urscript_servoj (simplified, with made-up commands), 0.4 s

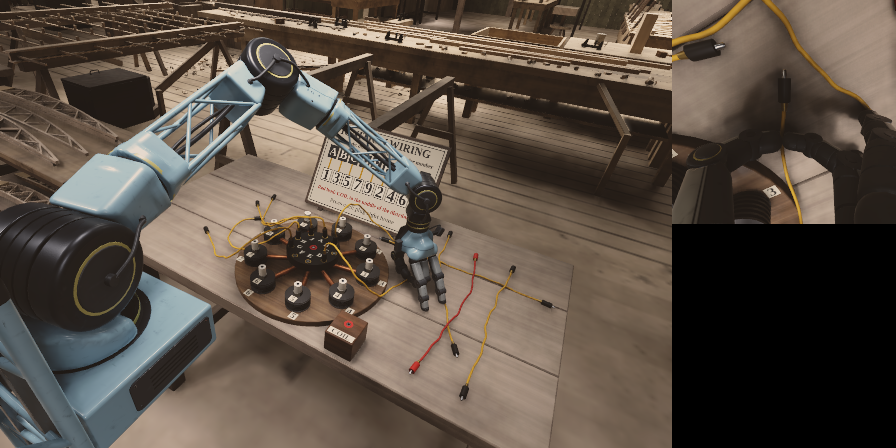R joints -10 73 -50 88 62 51 62, 737 -292 869, -4 -6 -100, -54 -84 7, 0, tips 0 -14 157, 30 104 172, 0 8 160, -30 104 172. Torso joints 644. Base. Camera -124 -454 1621, 75 35 -56, 46 -88 6
servoj([-0.1667, 1.2678, -0.8781, 1.5297, 1.0803, 0.8961, 1.0803])
rq_move(255)
set_thumb([0.000, -0.014, 0.157])
set_index([0.030, 0.104, 0.172])
set_middle([0.000, 0.008, 0.160])
set_ring([-0.030, 0.104, 0.172])
set_torso([0.644])
set_base([0.000, 0.000, 0.0000])

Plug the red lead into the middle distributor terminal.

servoj([-0.1612, 1.2640, -0.8734, 1.5317, 1.0853, 0.8954, 1.0717])
rq_move(215)
set_thumb([0.000, -0.025, 0.158])
set_index([0.030, 0.125, 0.157])
set_middle([0.000, 0.023, 0.160])
set_ring([-0.030, 0.125, 0.157])
set_base([0.000, 0.000, -0.0003])
